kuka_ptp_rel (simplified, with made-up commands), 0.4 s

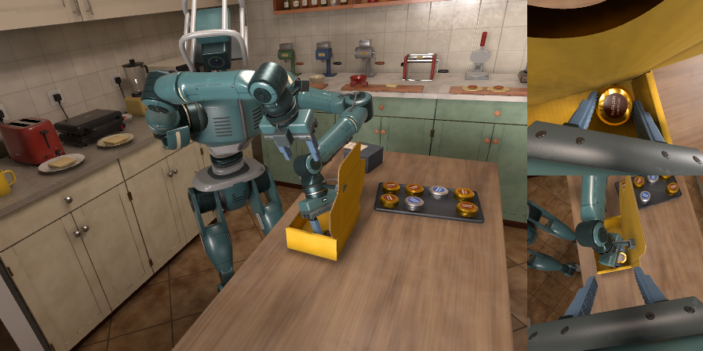R joints 122 10 -121 50 -24 88 -92, 543 -33 1186, -17 43 -89, 83 55 10, 60. L joints 90 20 -105 93 -117 71 -94, 535 53 909, 41 4 -91, 9 -100 0, 56. Torso joints 412. Base. Camera 1159 -435 1512, -80 39 -45, 48 87 -10

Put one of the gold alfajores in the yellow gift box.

R: PTP_REL {A1 -0.04, A2 -0.01, A3 0.00, A4 -0.07, A5 0.00, A6 0.03, A7 -0.03}
L: PTP_REL {A1 -1.22, A2 -0.53, A3 -0.70, A4 -0.96, A5 -1.07, A6 -0.91, A7 0.36}
L: GRIP(70.5)
